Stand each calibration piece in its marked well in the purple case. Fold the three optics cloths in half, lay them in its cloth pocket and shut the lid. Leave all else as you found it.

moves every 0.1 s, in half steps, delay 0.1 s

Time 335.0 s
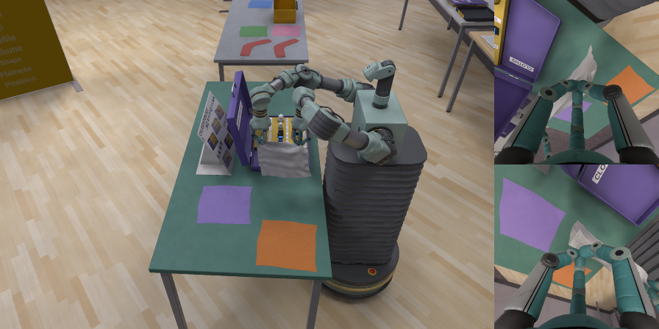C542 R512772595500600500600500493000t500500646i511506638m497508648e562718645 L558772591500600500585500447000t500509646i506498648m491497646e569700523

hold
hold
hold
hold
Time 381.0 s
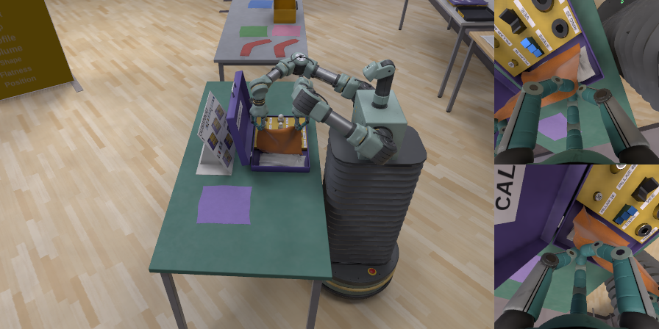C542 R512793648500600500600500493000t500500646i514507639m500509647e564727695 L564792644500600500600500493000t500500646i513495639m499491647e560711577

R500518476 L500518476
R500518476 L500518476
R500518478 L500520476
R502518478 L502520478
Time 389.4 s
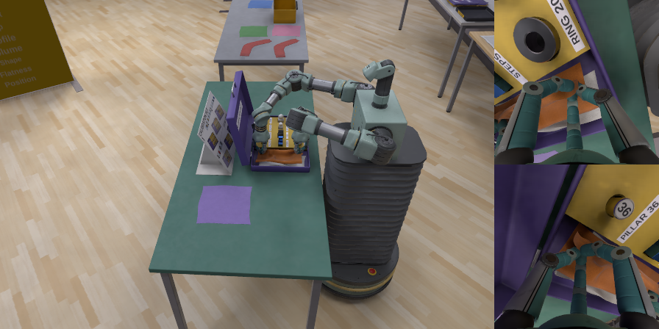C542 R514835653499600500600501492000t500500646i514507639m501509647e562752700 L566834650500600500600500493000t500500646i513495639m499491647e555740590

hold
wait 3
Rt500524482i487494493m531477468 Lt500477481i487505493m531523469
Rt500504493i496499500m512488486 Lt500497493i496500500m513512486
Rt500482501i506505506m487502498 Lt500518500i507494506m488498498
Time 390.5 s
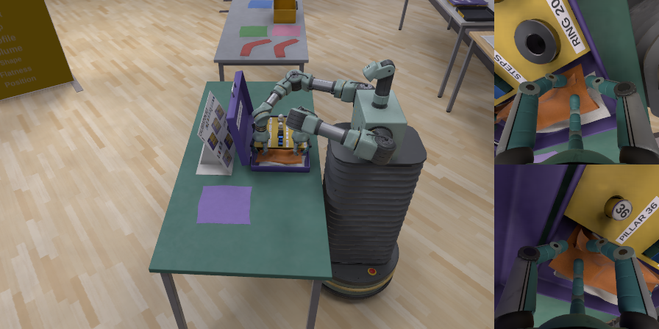C542 R514835653500600500600500492039t500473647i524514647m477515646e562752700 L566834650500600500600500493041t500529647i525486647m477484646e555740590

hold
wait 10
R502492498 L502492498
R504480498 L502480498
R506470498 L502470498
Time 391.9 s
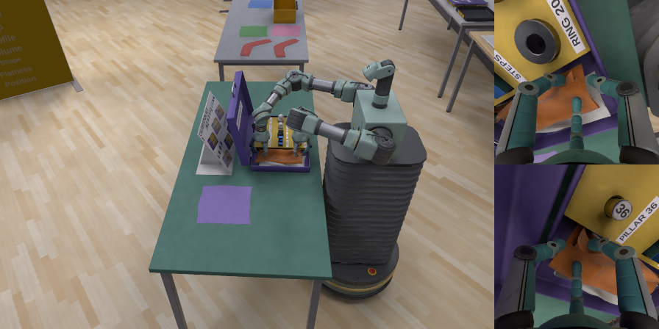C542 R514834653500600500600500492040t500472647i524514647m476514647e562752700 L566834650500600500600500493041t500528647i524485647m475486647e555740589

R508466497 L502466498
R508466497 L504466498
R506464498 L502466498
R506466498 L502466498
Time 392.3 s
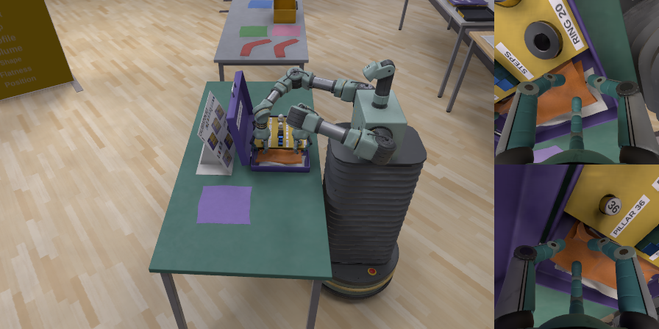C542 R515828653499600500600501492040t500472647i524514647m476514647e563748701 L566828650500600500600500493041t500528647i524485647m475486647e555735588

R508466497 L502466498
R508466499 L502466498
R508466499 L502466498
R506466498 L502466498
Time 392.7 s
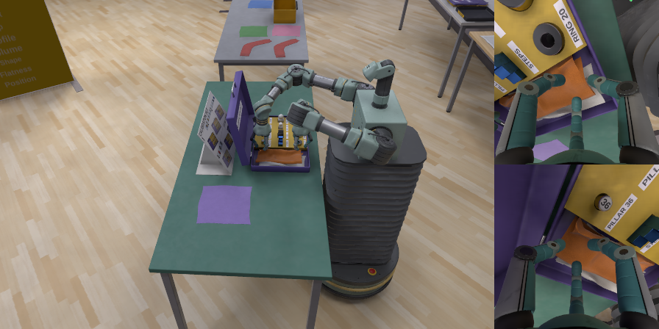C542 R516823653499600500600501492040t500472647i524514647m476514647e564744702 L566822650500600500600500493041t500528647i524485647m475486647e556731587

R506466498 L502466498
R506472498 L502472498
R504482498
hold
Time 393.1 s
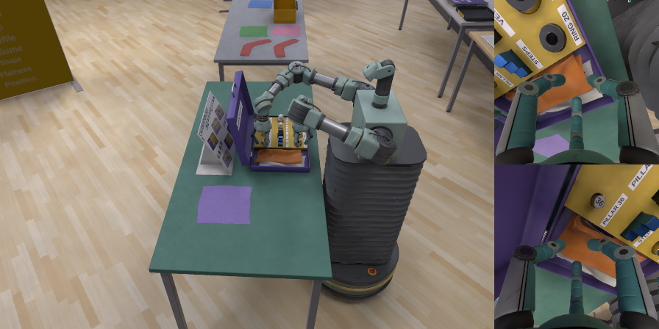C542 R516817653499600500600501492040t500472647i524514647m476514647e565741702 L566817650500600500600500493041t500528647i524485647m475486647e556728586

hold
hold
B500504500
B500515500
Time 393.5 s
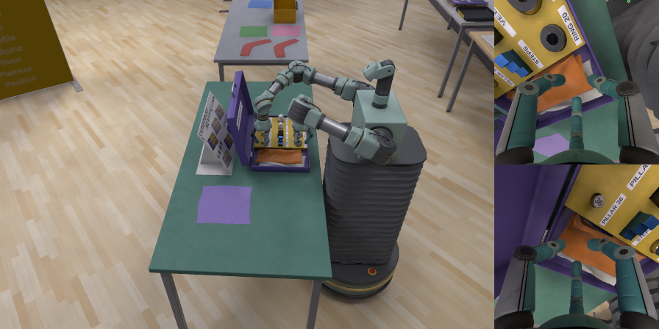C542 R516817653499600500600501492040t500472647i524514647m476514647e564741702 L566817650500600500600500493041t500528647i524485647m475486647e556728586

B500530500
B500544500
B499553500
B499557500
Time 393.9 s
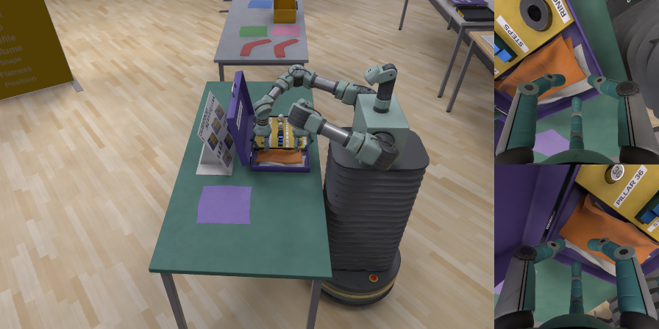C542 R515817635500600500600500492040t500472647i524514647m476514647e563741684 L565817632500600500600500493041t500528647i524485647m475486647e555728568

B500555500
B500547499
B499535499
B500519500
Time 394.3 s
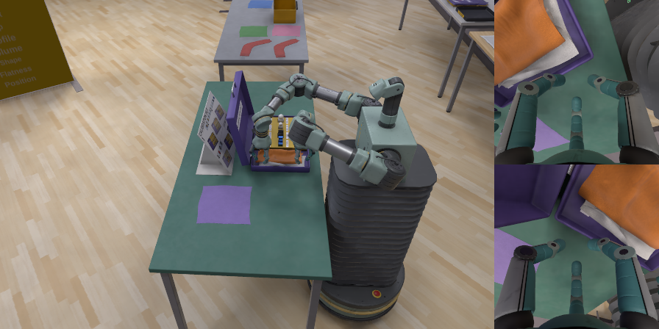C542 R514817614500600501600500492040t500472647i524514647m476514647e562741665 L564817611500600501600500492041t500528647i524485647m475486647e554728549

hold
hold
hold
hold
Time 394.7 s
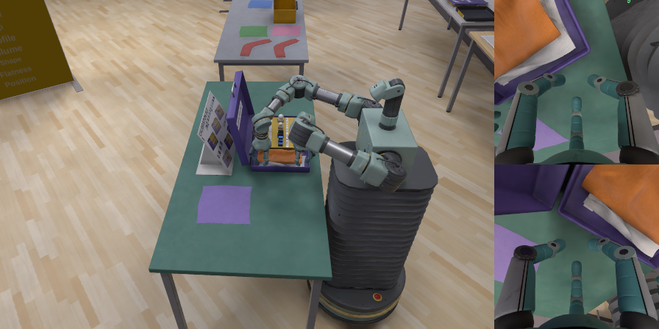C542 R514817615500600500600500492040t500472647i524514647m476514647e562741663 L564817612500600500600500492041t500528647i524485647m475486647e554728548

hold
hold
hold
hold
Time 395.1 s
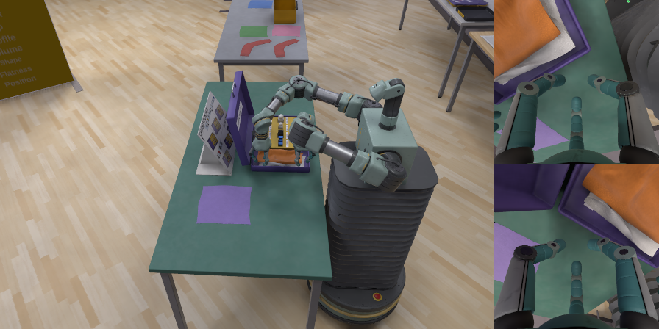C542 R514817613499600500600501492040t500472647i524514647m476514647e562741663 L564817610500600500600500493041t500528647i524485647m475486647e554728547

hold
hold
hold
R501498492500506500500t500497500i503502500m497502500 L499498480500496500500t500503500i503499500m497498500
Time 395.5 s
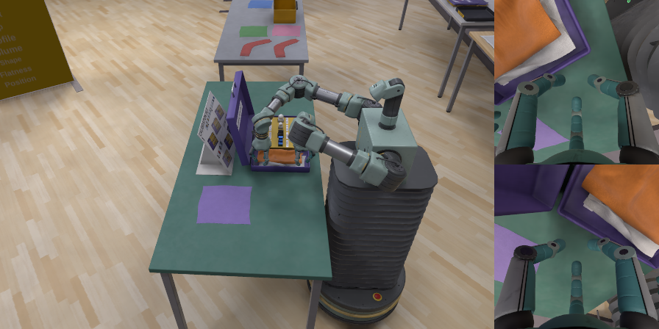C542 R514817614500600500600500492040t500472647i524514647m476514647e562741663 L564817611500600500600500493041t500528647i524485647m475486647e554728548

R501498486500514500500t500488500i511506500m489506500 L493498462500494500500t500512500i510495500m490494500
R501500480500524500500t500487500i512507500m488507500 L486500441500490500500t500513500i511494500m489493500
R498502474500530500500 L480500423500486500500i509495499
R498504472500534500500 L480500413500482500500
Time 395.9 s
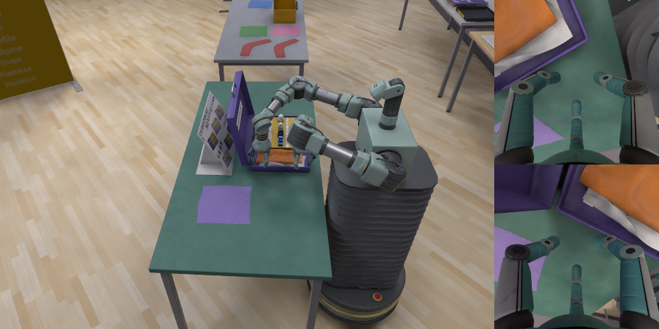C542 R514818611500600500598500480065t500459647i535520647m465520647e561742661 L561817602500600500600500498064t500541647i534480647m465480647e551727539

R498502470500534500500 L479500409500482500500
R500502472500536500500 L481500411500482500500
R500502472500536500500 L479500411500484500500
R500504472500536500500 L479500411500484500500
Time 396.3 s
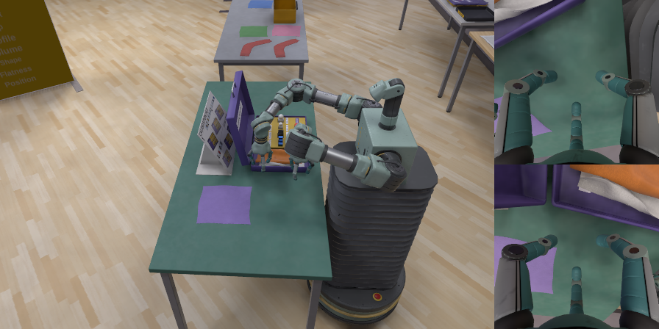C542 R513819606500600500591500458068t500458647i536521647m464521647e559744658 L557818585500600500600500510068t500542647i536479646m464479647e548725524

R498504470500534500500 L479500411500484500500
R498502472500534500500 L479500411500482500500
R498502472500534500500 L480500413500482500500
R498504474500536500500 L474502418500482500500
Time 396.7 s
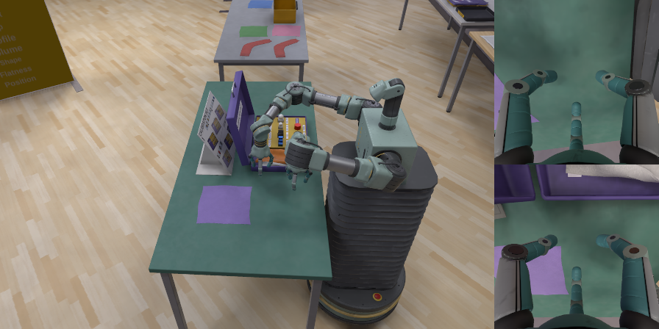C542 R512820601500600500579500439068t500458647i537521647m464521647e557745654 L553818569500600501598500521068t500542647i536479646m464479647e547725508

R498504474500536500500 L466502422498484500500
R492504477502534500500 L455504429498486500500
R489504481502534502500 L445504438498488500500
R483508487502534502500 L436506445500490500500
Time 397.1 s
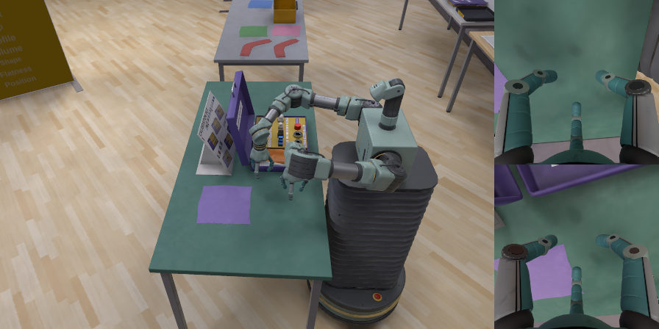C542 R511821597500600501563500422068t500458647i537521647m464521647e555747649 L545819556500600500595500530068t500542647i536479646m464479647e549725494

R479508489500536504500 L430506449500490500500
R477508492502536502500 L428506449500490502500
R475508492502534502500 L428506449500490502500
R475508494502534502500 L428504451500490502500
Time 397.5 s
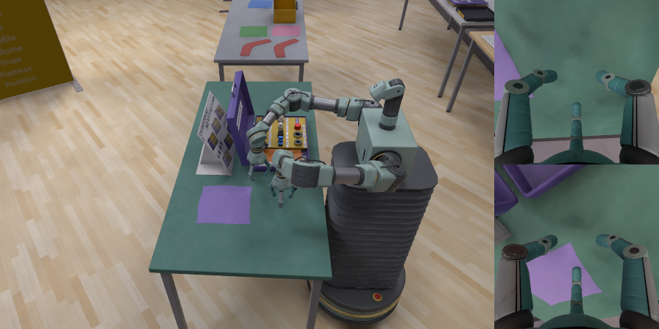C542 R506823595499600502544502410068t500458647i537521647m464521647e554750645 L531821546500600501593500536068t500542647i536479646m464479647e550728487

R475508494502534504500 L428506451500490500500
R475508494502534504500 L428506451498490500500
R475508494502536504500 L428506453498490500500
R475508494502536504500 L426506453500490502500
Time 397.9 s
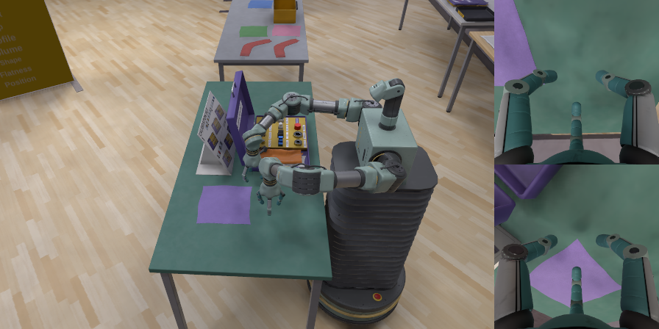C542 R501825594498600504523504403068t500458647i537521647m464521647e552752640 L517822537500600500591500542068t500542647i536479646m464479647e550731483

R476508496500534504500 L427506457500490502500
R480508495500530502500 L425512465498492502500
R484506495500526502500 L426514479494496504500
R488504497502520502500 L431516493492498505500
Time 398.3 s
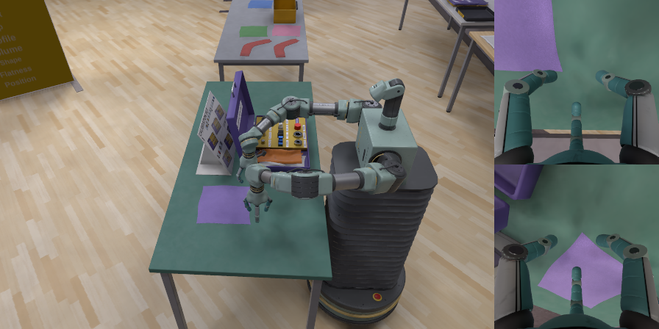C542 R496827593498600505502505400068t500458647i537521647m464521647e551754635 L503825530500600499588501547068t500542647i536479646m464479647e549736485

R492500499502514502500 L442514502492500507500
L458512505
L472506504496500504500
L486502503
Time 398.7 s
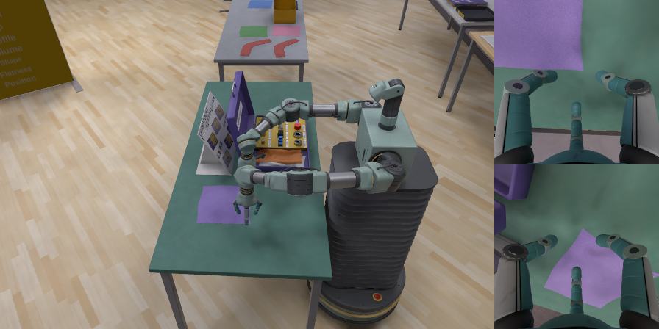C542 R495828592498600506496506400068t500458647i537521647m464521647e551755632 L494827530497600496588504547068t500542647i536479646m464479647e546740492

hold
hold
R502498502
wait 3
R504498502
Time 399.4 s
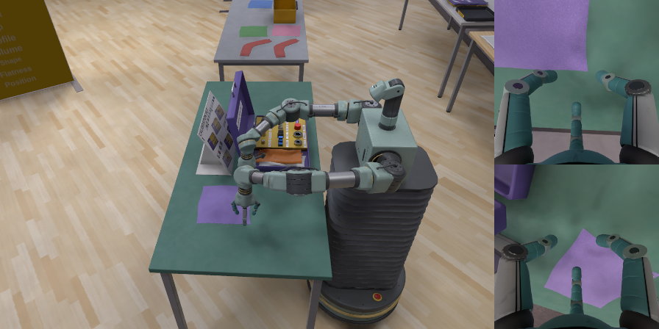C542 R495828593497600506496506400068t500458647i537521647m464521647e551755632 L493828530497600495588505547068t500542647i536479646m464479647e546740492

R506498504 L502496502
hold
hold
hold
hold
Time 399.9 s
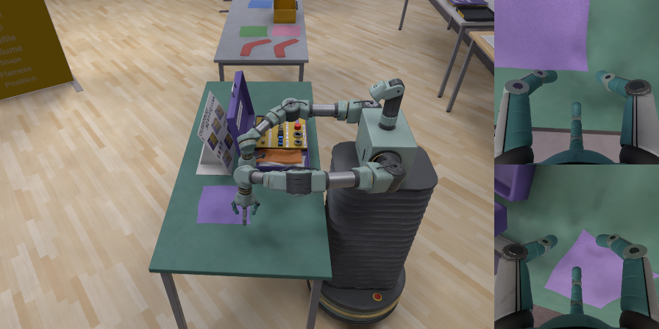C542 R495828593497600506496506400068t500458647i537521647m464521647e551755633 L492828531497600495588505547068t500542647i536479646m464479647e546740493

R502504500 L504504500
R502510500 L504510502
R504522502 L504520502
R504528502 L504528502
R504532502 L504532502
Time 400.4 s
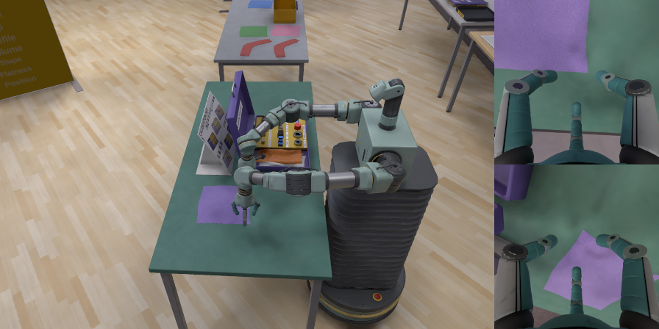C542 R495831593497600506496506400068t500458647i537521647m464521647e551757633 L493830531497600495588505547068t500542647i536479646m464479647e545742493

R502530502498500502500 L504532502
R504528502 L502526502
R504522502 L504524502
R504516500 L504516502
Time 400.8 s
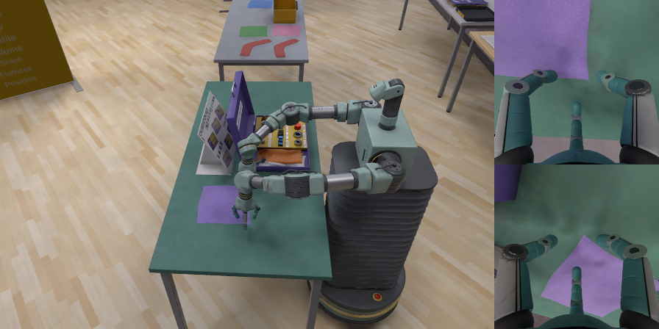C542 R495837593497600505496505400068t500458647i537521647m464521647e551761633 L493837531497600495588505547068t500542647i536479646m464479647e545746494

R504510500 L504510502
hold
L502500500
hold
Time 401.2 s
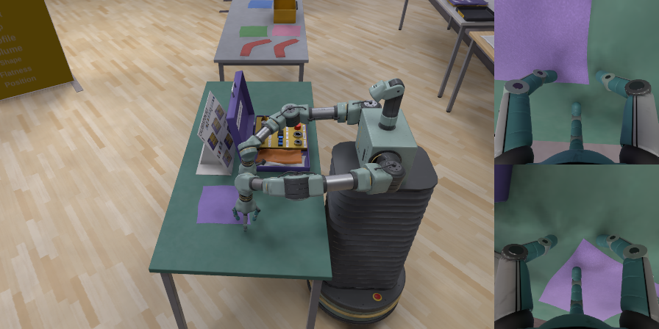C542 R495839593497600505496505400068t500458647i537521647m464521647e551762632 L493839531497600495588505547068t500542647i536479646m464479647e544748494

L504498500498500500500
L504498502
hold
R502498502
R502500502 L502498500
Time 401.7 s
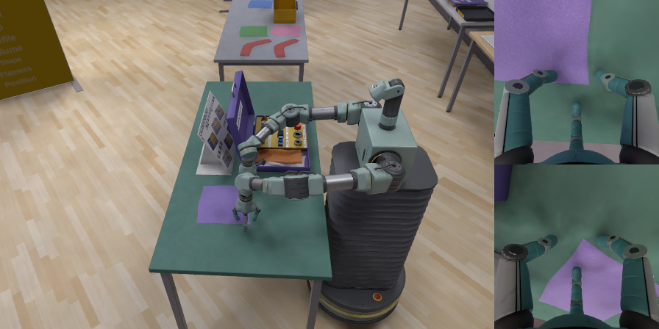C542 R495839593497600505496505400068t500458647i537521647m464521647e551762632 L493839531497600494588506547068t500542647i536479646m464479647e544748495

R504502502 L502502500
R504504502 L502504500
L504504500
L502506500
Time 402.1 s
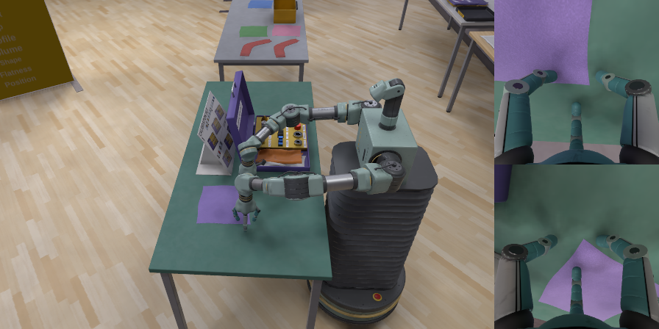C542 R495839593497600505496505400068t500458647i536521647m464521647e551763632 L493839531497600495588505547068t500541647i536479646m464479647e544748495

Ri501500500 L502504500t500501500
hold
R502504502 Lt500502500
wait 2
R500502500t500505500i496498501m505497500 Lt500496500i496502500m505503499
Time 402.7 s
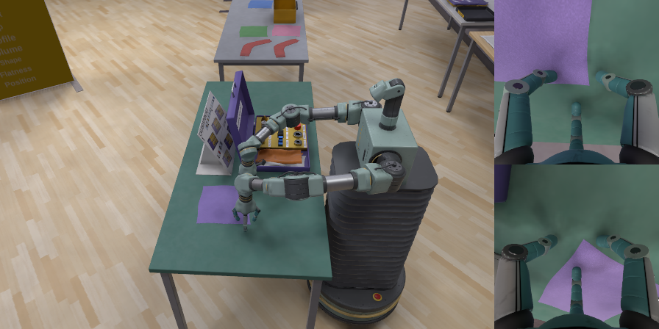C542 R495839593497600505496504400068t500458647i536521646m464521647e551763632 L493840531497600495588505547068t500541646i536479646m464479647e544748495

R498502500 L500502502
R496502498t500505500 L496502504
R494504498t500506500i495498500m505497500 L492502505t500496500i496502500m504503500
R494504498t500506500m505497500 L492502505t500496500i496502500
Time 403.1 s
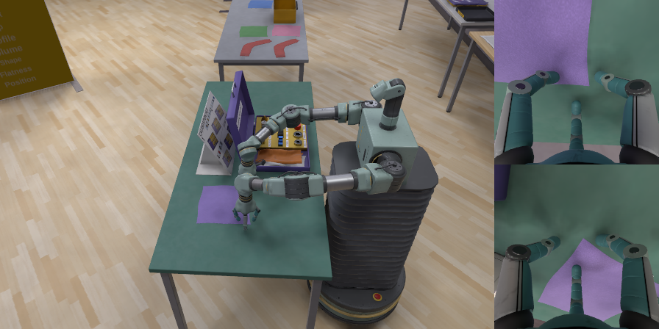C542 R495839592497600504496504400060t500465647i537519647m469518647e551763631 L493840532497600495588505547059t500539646i533481646m469482646e544749496

R494504498t500506500m505497500 L492502505t500496500i496502500m503502500
R494502498t500506500m505497500 L492502505t500496500i496502500m504502500
R492502499t500506500m505497500 L494502504t500496500i496502500m504502500
R492502499t500506500i494500500m505497500 L494502504t500496500i496502500
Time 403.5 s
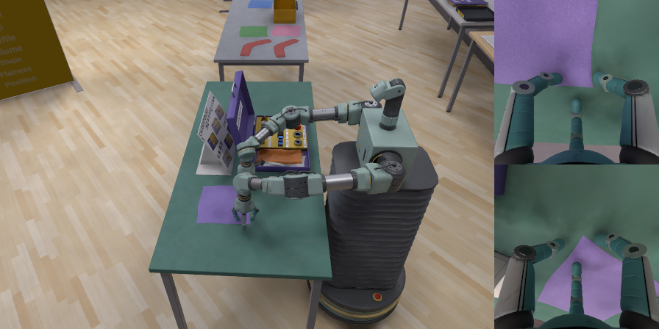C542 R493839592498600504497504400048t500473647i536518647m475515647e551763629 L491840532497600495588505546051t500537646i528484646m473484646e544750497

R494502496t500506500i494500500m505497500 L494502502t500501500i496502500m504502500
R494502496t500506500i494500500m505497500 L494502502i496502500m504502500
R494502496t500506500i494500500m505497500 L494502504i496503500
R494502498t500506500i494500500m505497500 L494502506i496503500m504502500
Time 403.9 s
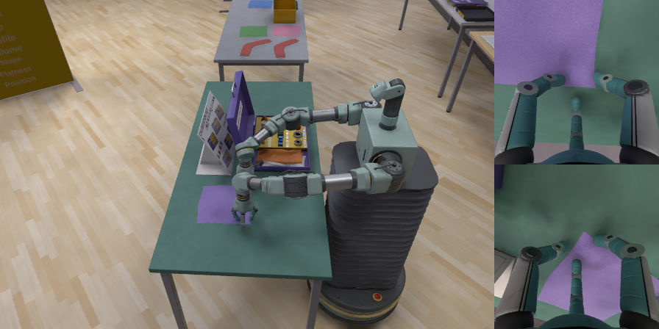C542 R492839591497600505497504400037t500480647i534516647m481511647e551764626 L490840533497600495588505546045t500538646i523486646m477487646e544750498

R496502498t500505500i494500500m505497500 L494502506t500501500i496502500m503502500
R496502498t500506500i494500500m505497500 L494502506i496502500m503502500
R494502498t500506500i494500500m505497500 L494502506i496502500m503502500
R494502498t500506500i495500500m505497500 L494502506t500501500i496502500m504502500
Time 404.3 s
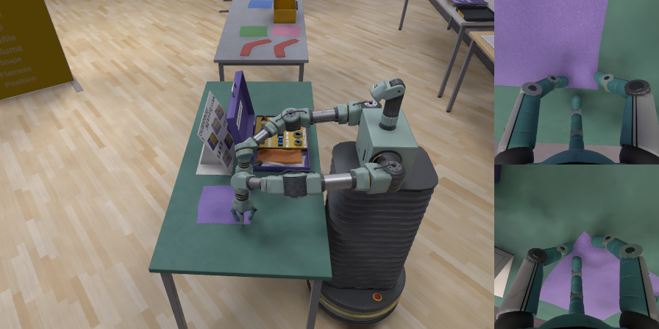C542 R491839591497600505496505400026t500487647i531516647m486508647e551764624 L489840534497600495588505546039t500539646i519489646m481489646e543751500

R496502496t500506499i495499500m505497499 L494502504i496503500m504502500
R496502496t500506499i499502500m506497499 L496502504t500501501i496503500m504502500
R496502498t500505500m505497500 L494502506t500501501i496503500m504502500
R496502498t500504500m504497500 L494502506i496502500m504502500
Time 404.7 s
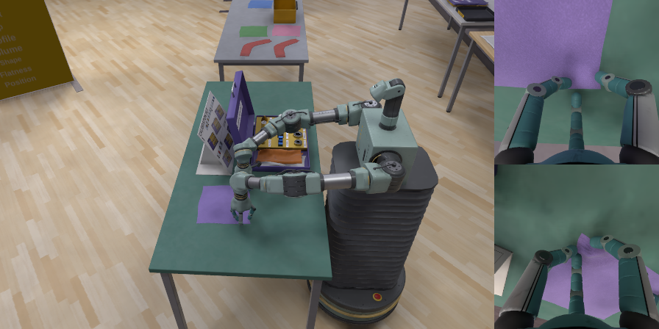C542 R489839590497600505496505400018t500494647i531515646m492506647e551764622 L487840534497600495588505546033t500540646i514492647m485491646e543752501

R496504496t500505500m505496499 L494502506i496502500m504503500
R496504496t500506499m506496499 L494502506i496502500m504503500
R496504496t500502499m506496499 L494502506i496502500m504503500
Rt500503498 Li496503500m504502500
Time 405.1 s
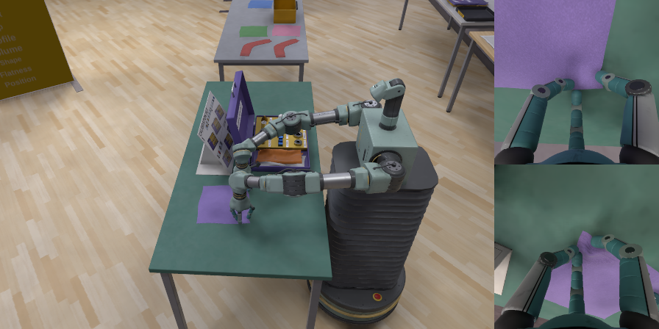C542 R488839589497600505496505400015t500494649i531516646m495504648e551765619 L486839535497600495589505546027t500541647i510494647m490494647e543752503

R500504498t500515491i485493495m514490489 Li496503500m504502500
Rt500527483i472485487m526484476 L500504502i495503500m504502500
Rt500534476i465481479m533479465 Li495503500m504503500
Ri476487485m532477466 L500502502i494503499m505503499
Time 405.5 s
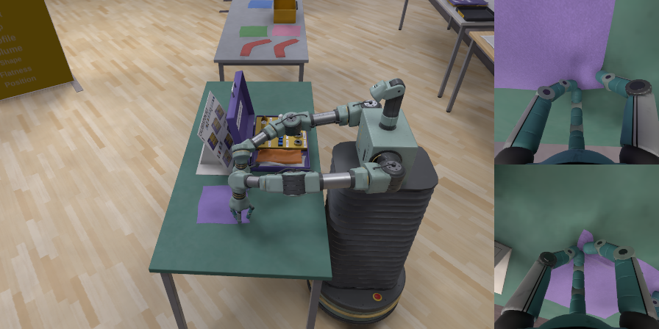C542 R487839589496600505496505400000t500498647i513507639m499507646e551765618 L486839536497600495589505546022t500541647i506497648m493496647e543753504

Ri482490490 Li494503499m506503499
Lm507503499
Ri483490489m532475466 Lt500488497i484508489m516508489
Ri482490489 Lt500475493i472515476m529515476
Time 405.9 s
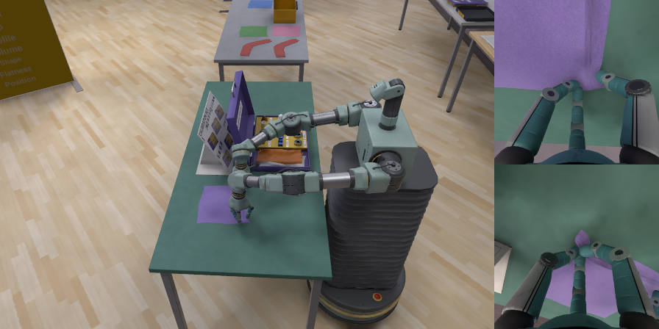C542 R487839589496600505496505400000t500498646i512507640m499508646e551765618 L485839536497600495588506547017t500538646i505500648m494499648e543752504

Lt500469487i462519462m538519462
Lt500477490i463515465m538515465
Lt500484493i464511468m539513467
L504498500
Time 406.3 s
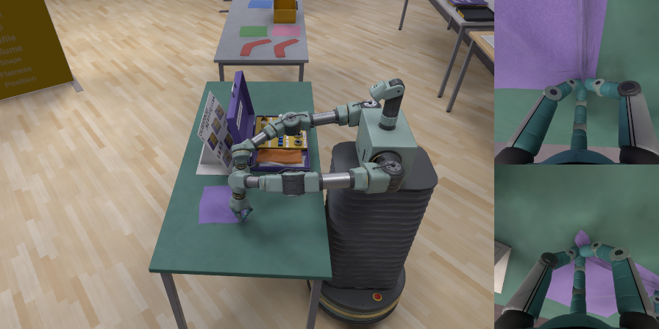C542 R487839589496600505496505400000t500498646i512507640m499508646e551765618 L485840536497600494588506547010t500522642i504508645m495507645e543753504

hold
Lt500483492i463511467m538512465
R510498499 L506496500
R512488499 L510486499
R516480501 L512476499
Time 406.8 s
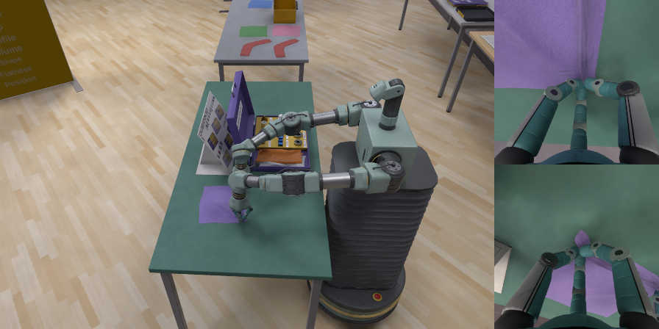C542 R487839589497600505496505400000t500499646i512507640m499508647e551764619 L486839536497600494588505547010t500522642i504508645m495507646e543752503

R516472501i482490488 L514470499
R516468503m532474465 L514468499
R516468501 L514470499
R516470501 L512470499
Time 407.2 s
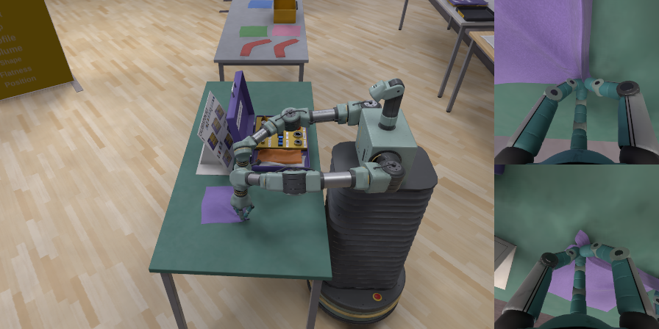C542 R490834589496600505496505400000t500499646i512507640m499508647e550760623 L488834535497600494588506546010t500522642i504508645m495507646e543747501

R514470501 L512470499
R510474501 L512476499
L508484499
hold
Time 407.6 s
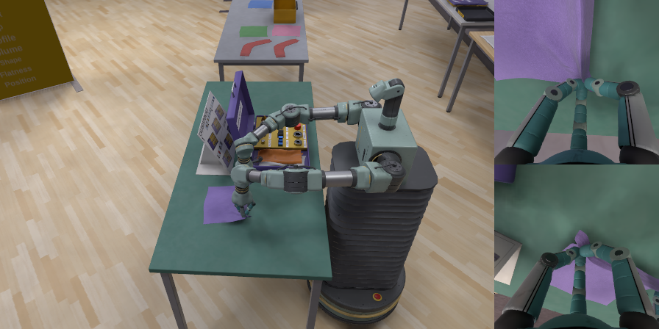C542 R491830589497600505496505400000t500499646i512507640m499508646e550757626 L489830535497600494588506547010t500522642i504508645m495507646e544744499

L504496502
hold
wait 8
R512482499500498500500 L514482499502498500500
R520466499498496498500 L524466500502496500500
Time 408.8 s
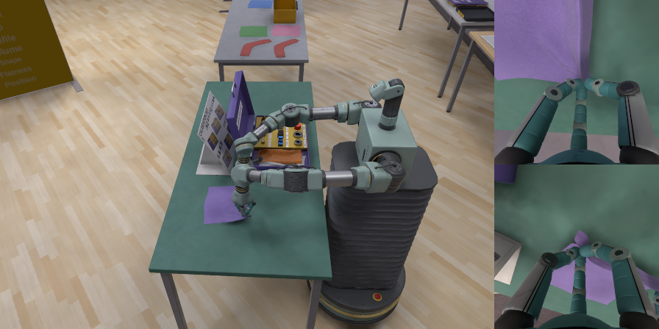C542 R491830589497600505496505400000t500499646i512507640m499508646e550757626 L489830535497600494588505547010t500522642i504508645m495507646e544743498

R524452500498494498500 L532452500504494500500
R526452500498494498500 L534452500504494498500
R524454500498496498500 L532452500504494498500
R524456498498496498500 L532454500502494498500
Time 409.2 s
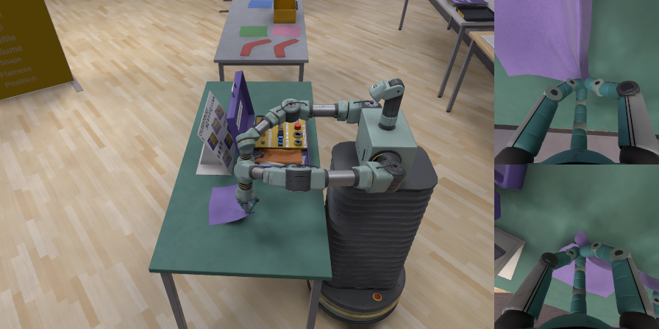C542 R495822588497600504500504400000t500499646i512507640m499508646e551751631 L495823535498600497587504550010t500522642i504508645m495507646e546736493

R522454498496496498500 L532454500502494498500
R524454500496494498500 L532454500502496498500
R522454500498494496500 L534454500504496498500
R524454498498494496500 L534454502504494498500
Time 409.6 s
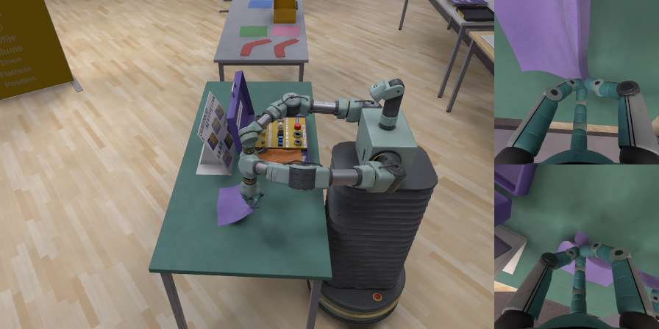C542 R498814588498600502503502400000t500499646i512507640m499508646e552746635 L500814535499600498585502553010t500522642i504508645m495507646e549730489

R520454499498494498500 L536454501504494498500
R520454501498494498500 L538454501502494498500
R518454499498488498500 L540452505502488498500
R516452499498482498500 L543454507500482500500
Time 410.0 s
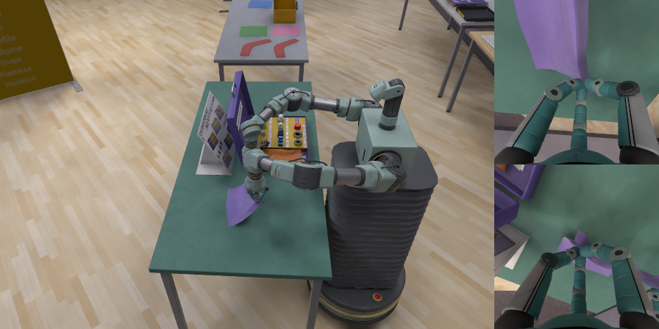C542 R502806588500600501507501400000t500499646i512507640m499508646e553740637 L506806535500600500583500556010t500522642i504508645m495507646e552724484

R512454499500476500500 L545452511500476500500
R512452499500476500500 L549454510500476500500
R510454499500476500500 L551452510500476498500
R510452499500476500500 L551454510500476498500
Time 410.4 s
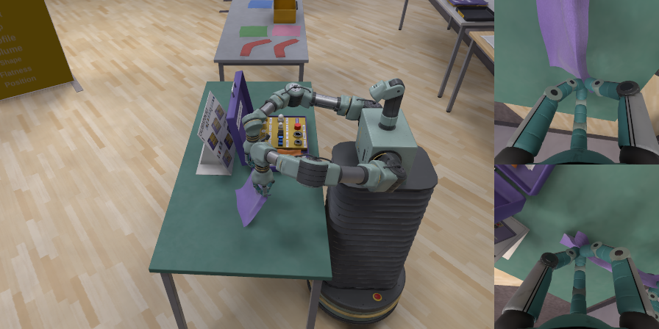C542 R504798587500600500521500402000t500499646i512507640m499508646e554735637 L514798537499600500574500567010t500522642i504508645m495507646e556718482

R508454499500476500500 L549452512500476500500i463511466
R508454499500476500500 L551454512500476500500
R510454499500476500500 L549454514500476500500
R510454501500476500500 L549456516500476500500
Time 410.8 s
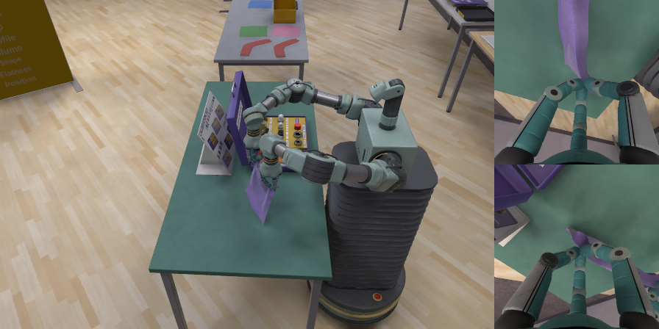C542 R505790587500600500536500407000t500499646i512507640m499508646e555729637 L523790539500600500563500578010t500522642i504508645m495507646e560712480

R508458501500476500500 L547458519500476500500e515470509
R508462503500476500500 L548462523500476498500
R508468505500474500500 L544466527500474498500
R507472508500476500500 L540472531500476498500
